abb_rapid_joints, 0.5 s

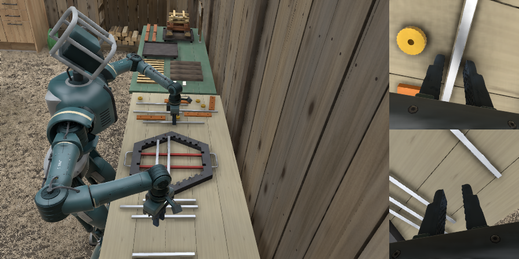R joints 94 88 -91 110 -88 93 -124, 365 -444 141, 0 1 -100, -56 -83 0, 22. L joints 69 68 -85 106 78 -78 41, 419 336 16, 0 0 -100, 3 -100 0, 26. Torso joints 379. Base. Camera 391 -1133 1037, 8 80 -59, 100 -5 7
T_ROB_R: MoveAbsJ [94.3,88.1,-91.5,110.0,-88.4,92.6,-124.3], vmax, fine, tool0;
T_ROB_R: g_MoveTo 21.7;
T_ROB_L: MoveAbsJ [69.4,67.5,-85.1,106.2,78.3,-78.4,41.1], vmax, fine, tool0;
T_ROB_L: g_MoveTo 25.7;
Set_torso [378.6];
Set_base [0.0,0.0,0.0];

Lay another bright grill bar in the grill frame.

T_ROB_L: MoveAbsJ [69.0,67.4,-85.2,106.0,78.0,-78.0,41.1], vmax, fine, tool0;
T_ROB_L: g_MoveTo 0.0;
Set_base [-0.1,0.0,0.0];
